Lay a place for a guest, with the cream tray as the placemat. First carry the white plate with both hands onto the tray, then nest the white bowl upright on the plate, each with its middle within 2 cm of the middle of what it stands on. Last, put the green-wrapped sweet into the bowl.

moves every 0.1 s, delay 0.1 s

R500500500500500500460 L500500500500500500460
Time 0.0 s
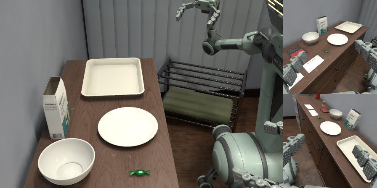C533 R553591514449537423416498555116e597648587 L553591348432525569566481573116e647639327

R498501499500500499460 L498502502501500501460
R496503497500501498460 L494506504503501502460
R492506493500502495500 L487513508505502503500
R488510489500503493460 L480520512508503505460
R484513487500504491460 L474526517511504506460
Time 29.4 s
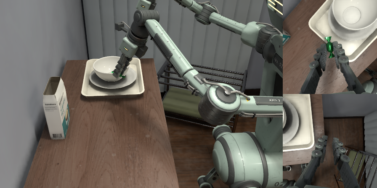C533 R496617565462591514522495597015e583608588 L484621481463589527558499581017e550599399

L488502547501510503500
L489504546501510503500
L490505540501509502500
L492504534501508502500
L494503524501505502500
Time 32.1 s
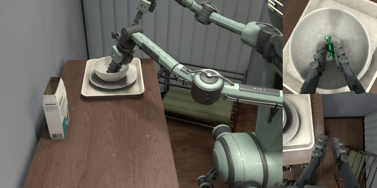C533 R496617565462591514522495597015e583608588 L475644512465586536574501568025e551607427

hold
hold
hold
L500497500
L501493499
L502485498
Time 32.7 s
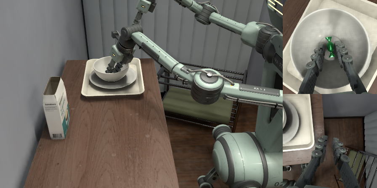C533 R496617565462591514522495597015e583608588 L475642512465587536574501568028e551606427

L503477496
L507469493
L511464490
L518465487
L525470483
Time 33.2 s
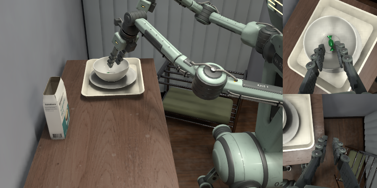C533 R496617565462591514522495597015e583608588 L480626508465586536574501568028e551599421

L533476479
L539482477
L538488477
L533491480
L524494486
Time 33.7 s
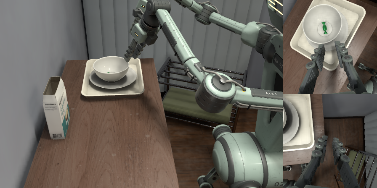C533 R496617565462591514522495597015e583608588 L500615495464586536573502568028e550597401

L515496491
L507499496
L502500499
hold
hold
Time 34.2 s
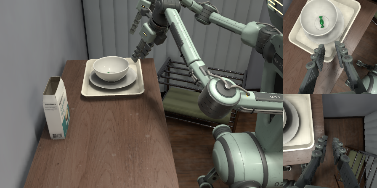C533 R496617565462591514522495597015e583608588 L503615493465586536574501568028e551596398

hold
hold
hold
hold
hold
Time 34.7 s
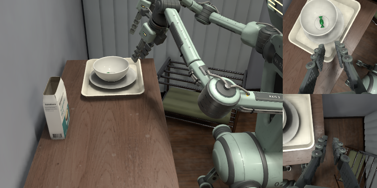C533 R496617565462591514522495597015e583608588 L503615493465586536574501568028e551596398

hold
hold
hold
hold
hold
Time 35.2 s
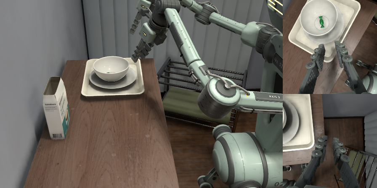C533 R496617565462591514522495597015e583608588 L503615493465586536574501568028e551596398

done
